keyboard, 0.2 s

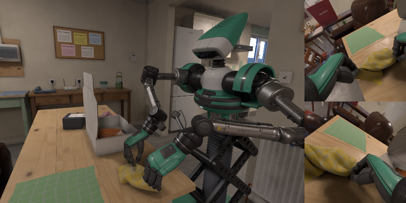R -63 390 622, 1 100 -10, -96 -2 -27, 0, tips 14 36 126, 22 50 125, 4 49 125, -13 47 122, -27 49 109. L 19 340 461, -11 96 25, 91 0 42, 0, tips 15 -48 121, 16 -60 126, 3 -55 124, -12 -51 121, -28 -54 109. Base. Camera 1205, 1 21 98, 100 -3 0

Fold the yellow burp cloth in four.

R> r1 thumb 4 28 -15 index -2 -15 -7 middle 0 -8 -4
